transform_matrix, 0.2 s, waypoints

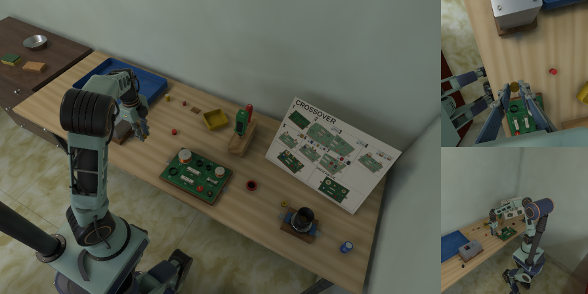R 420 142 149, 1 -2 -100, 100 3 1, 23. Base. Camera -67 -461 1010, 54 27 -80, 46 -89 1
matrix: -0.033 0.999 0.006 0.420 0.999 0.033 -0.016 0.142 -0.016 0.006 -1.000 0.149; gripper: 0.023
base: 0.000 0.000 0.000

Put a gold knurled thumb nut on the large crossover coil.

matrix: -0.006 1.000 0.006 0.430 1.000 0.007 -0.016 0.114 -0.016 0.006 -1.000 0.139; gripper: 0.000
